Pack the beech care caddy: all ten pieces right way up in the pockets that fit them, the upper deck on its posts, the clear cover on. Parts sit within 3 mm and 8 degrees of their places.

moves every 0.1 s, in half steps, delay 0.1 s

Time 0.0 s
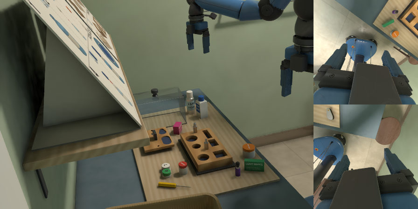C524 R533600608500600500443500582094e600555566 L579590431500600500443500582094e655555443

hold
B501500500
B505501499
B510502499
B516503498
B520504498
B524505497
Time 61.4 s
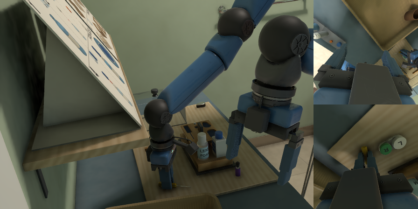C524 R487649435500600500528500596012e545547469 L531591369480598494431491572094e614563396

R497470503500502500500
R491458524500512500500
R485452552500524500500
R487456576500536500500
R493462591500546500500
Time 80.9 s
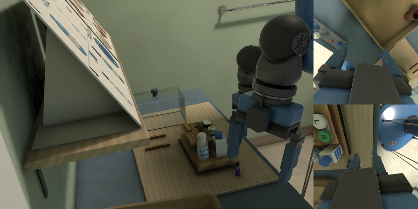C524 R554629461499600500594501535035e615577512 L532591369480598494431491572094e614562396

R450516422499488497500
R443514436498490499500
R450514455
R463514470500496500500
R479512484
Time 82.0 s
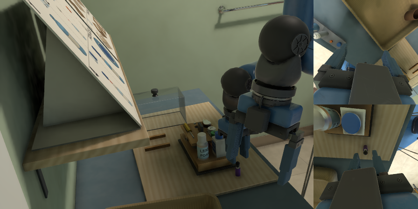C524 R539635440500600500589500545035e596577496 L531591369480598494431491572094e614563396

R497526501
R499536502
R500534500
R502526501
R502516501
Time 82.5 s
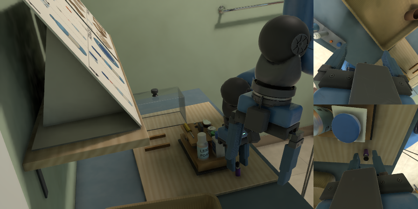C524 R538643441500600499589500545035e596577496 L531591369480598494431491572094e614563396

hold
R500500500
R500500500500502500465
hold
R500500500500500500500
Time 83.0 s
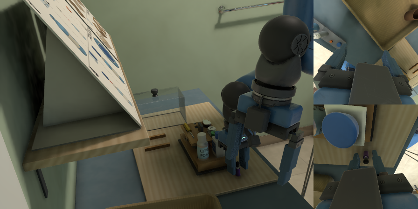C524 R539645441500600499590500544035e596577496 L531591369480598494431491572094e614563396

hold
hold
hold
hold
hold
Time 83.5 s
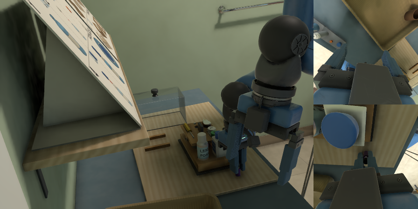C524 R538645441500600499590500544014e596577496 L531591369480598494431491572094e614563396

R500496500
R502482501
R507468508
R522462528
R536460550
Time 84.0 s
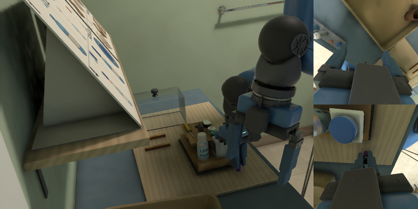C524 R541639443500600499590501544013e599578499 L531591369480598494431491572094e614562396

R542460572
R537462587
R524466595
R507468598502500501500
R484468596
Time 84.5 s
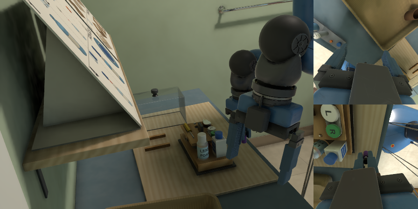C524 R548629467499600499590501544013e615577511 L531591369480598494431491572094e614562396

R463470589502500501500
R442474579
R425478567
R410484551502500501500
R404490535
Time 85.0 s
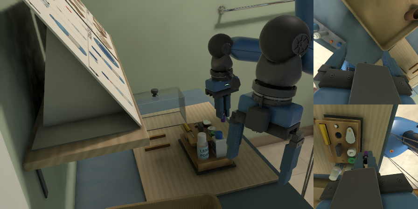C524 R532622486499600498590502544013e609578505 L531591369480598494431491572094e614563396

R411498521
R428508508
R455518501
R480522500499500502500
R496516500
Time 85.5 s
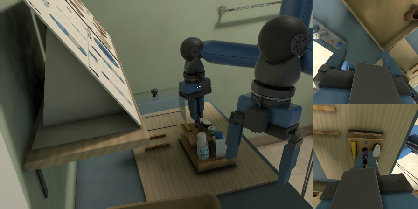C524 R515625489499600499590501545013e594577502 L531591369480598494431491572094e614563396

hold
hold
hold
hold
R500502500500500504500
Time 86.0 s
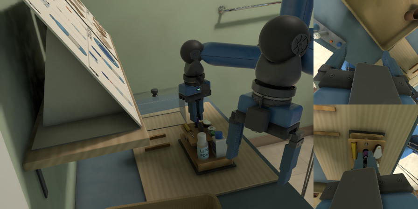C524 R515626489499600499590502545013e595578502 L531591369480598494431491572094e614563396

R500506500500500509500
R501508498
R501508498
R500508500499500502500
R499508502
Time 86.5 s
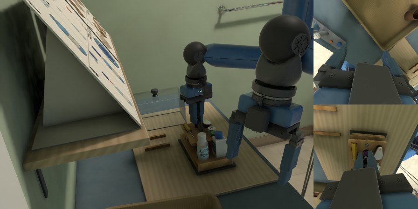C524 R515628489494600499589506545013e597578502 L531591369480598494431491572094e614562396

hold
hold
hold
hold
R500500500500500500510
R500500500500500500508
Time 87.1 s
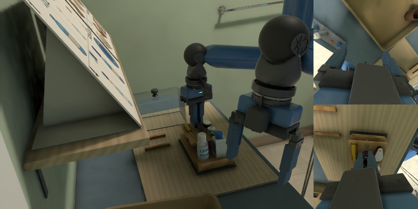C524 R515629489494600498589506545013e597578502 L531591369480598494431491572094e614563396

hold
hold
hold
hold
R500496500
R500478500
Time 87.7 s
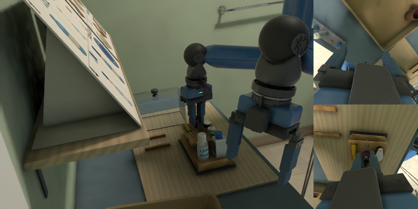C524 R515629489494600498589506545021e597578502 L531591369480598494431491572094e614563396

R501458498
R503452493501506498500
R504454486502512496508
R507470470501524494500
R509490458500534491500
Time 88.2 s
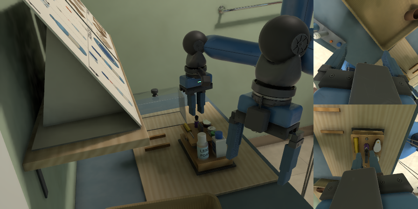C524 R516618485496600500594504535030e595577502 L531591369480598494431491572094e614562396

R508510464501528494500
R506520478500518496500
R504516491
R501504498500502500500
hold
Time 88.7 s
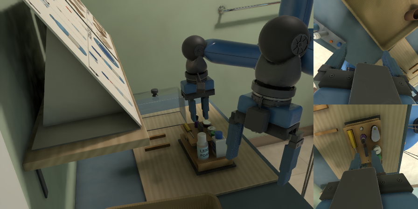C524 R517621480500600500598500520029e593577500 L531591369480598494431491572094e614563396

hold
R501516498
R499532497498500499500
R500536500
R500530500
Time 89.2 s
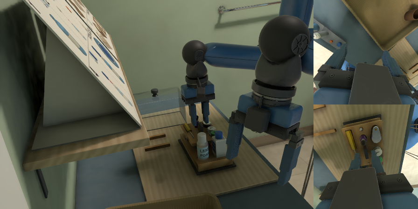C524 R517626479500600500598500520029e594577501 L531591369480598494431491572094e614563396

R500518500
hold
hold
R500498500500500500470
hold
hold
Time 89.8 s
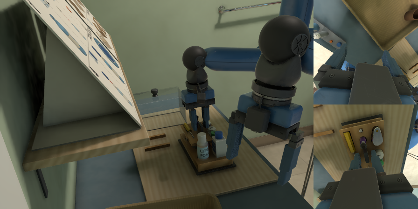C524 R517628479500600500598500520024e594577501 L531591369480598494431491572094e614563396

hold
hold
hold
R502500501
R504500502
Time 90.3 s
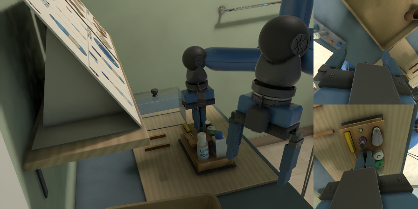C524 R517628479500600500598500520009e594577501 L531591369480598494431491572094e614562396

R506500501
hold
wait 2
R504500502501500498511
hold
hold
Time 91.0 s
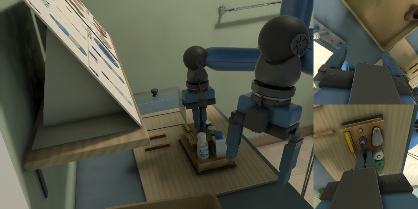C524 R517628479500600499598501520009e594577501 L531591369480598494431491572094e614563396

hold
R502498501
hold
R500492500
R498478499
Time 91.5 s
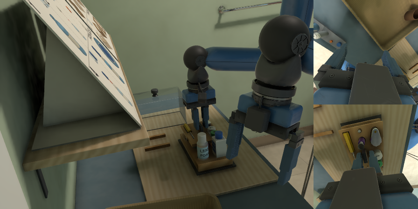C524 R518628480500600500598500520020e595577501 L531591369480598494431491572094e614563396

R488468503502498501500
R468468512505496503500
R446472526509496504500
R429474544511494505500
R423474557513492506500
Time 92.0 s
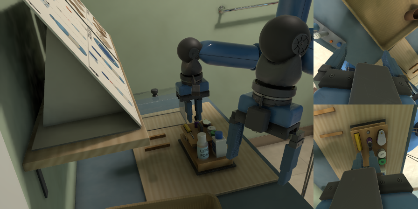C524 R509620484498600505597501523020e585576499 L531591369480598494431491572094e614563396

R425474567517492506500
R431476574517492506527
R437476579516490508500
R445476585516490508500
R453478588517492506500
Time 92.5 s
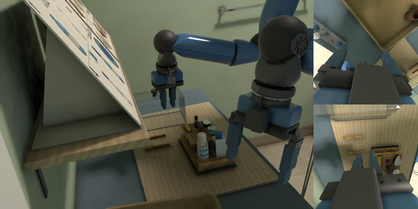C524 R491615501492598517595502530028e574573500 L531591369480598494431491572094e614563396

R459480593517492506500
R464482596517490506500
R475484592517492506500
R487488585515494505500
R496494571512494503500
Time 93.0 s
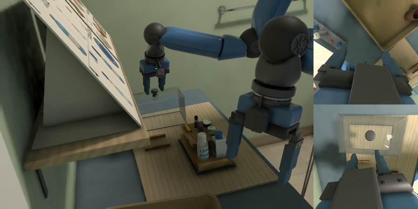C524 R480609529485593532592501539047e567570506 L531591369480598494431491572094e614563396

R502502549508496502500
R504506528506498501500
hold
hold
hold
